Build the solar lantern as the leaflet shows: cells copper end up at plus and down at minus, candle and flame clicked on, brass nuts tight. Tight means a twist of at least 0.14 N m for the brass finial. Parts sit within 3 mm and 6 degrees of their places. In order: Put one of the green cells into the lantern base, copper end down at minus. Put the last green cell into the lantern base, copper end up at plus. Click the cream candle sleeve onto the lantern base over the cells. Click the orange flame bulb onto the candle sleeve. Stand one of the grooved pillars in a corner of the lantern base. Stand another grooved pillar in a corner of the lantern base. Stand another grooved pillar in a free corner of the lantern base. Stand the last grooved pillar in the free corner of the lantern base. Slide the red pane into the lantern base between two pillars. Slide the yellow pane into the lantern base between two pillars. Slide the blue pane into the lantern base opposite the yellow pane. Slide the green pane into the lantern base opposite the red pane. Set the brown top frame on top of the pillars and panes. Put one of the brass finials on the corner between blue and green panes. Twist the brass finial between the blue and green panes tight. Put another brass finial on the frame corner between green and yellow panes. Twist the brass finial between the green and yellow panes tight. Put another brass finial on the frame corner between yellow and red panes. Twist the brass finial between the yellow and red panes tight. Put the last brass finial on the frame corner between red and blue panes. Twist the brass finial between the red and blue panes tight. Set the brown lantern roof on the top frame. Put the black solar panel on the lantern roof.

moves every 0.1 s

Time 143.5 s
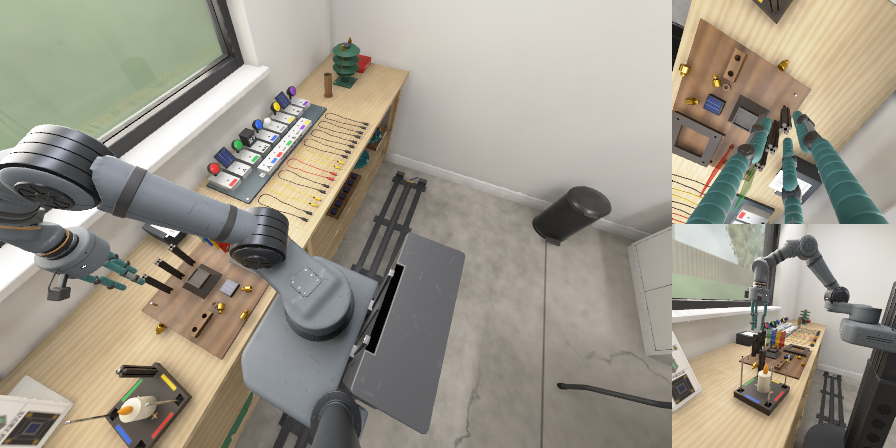C558 R357663305500600499435500424040e408560306

R496500520
R497499508
R499499502
hold
hold
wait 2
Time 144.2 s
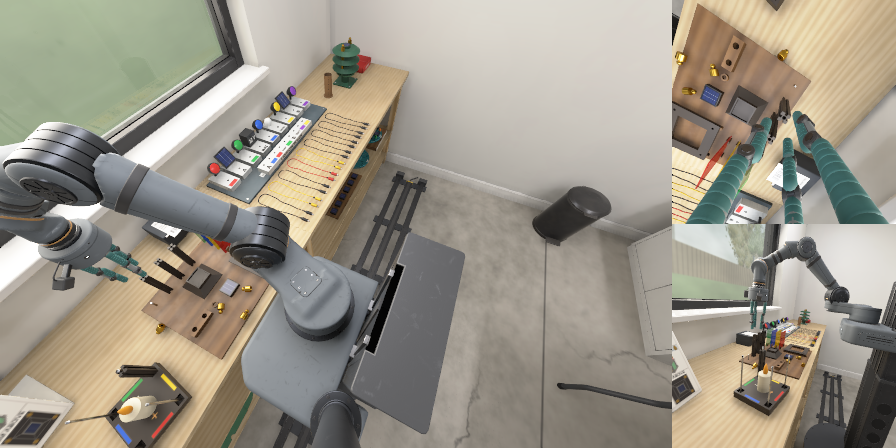C558 R356663309500600500435500424040e408561308

hold
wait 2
R500505499500499500500e501504502
R500511500
R500518501500498500500
R499524501500498501500
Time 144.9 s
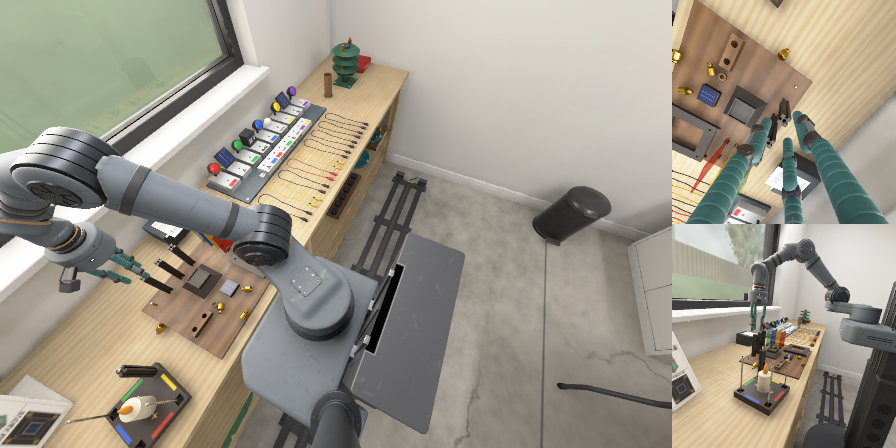C558 R356667308500600500437500422040e406564309

R500526500
R501523500
R500517500
R500511500
R500505500
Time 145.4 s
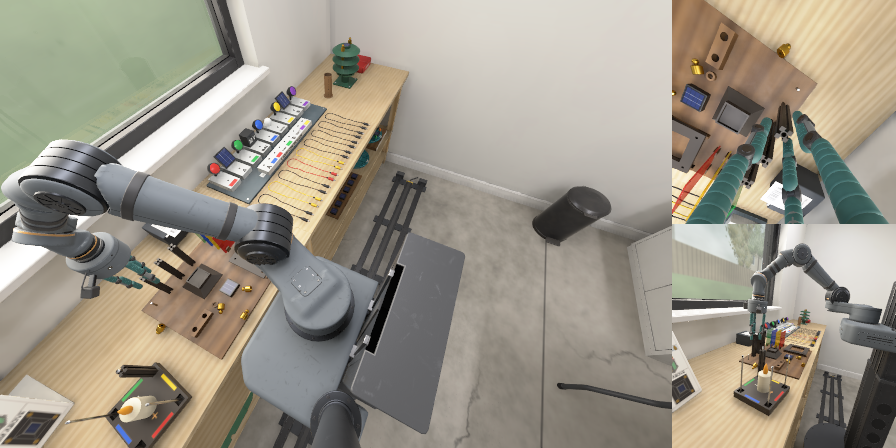C558 R356678309500600500438500422040e403569309

R500502500
hold
R500500500500499500500
R500499500500499500460
hold
